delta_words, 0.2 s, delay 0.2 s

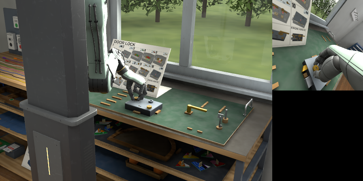R 10 671 1594, 0 100 0, 100 0 0, 12, tips 16 39 148, 31 73 150, 8 68 149, -13 52 68. Base. Camera 735, 0 37 93, 100 -1 0

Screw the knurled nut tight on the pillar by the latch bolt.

R away 6 cw 35 close 12t505518494i499491497m500494497r500500500 B500500500
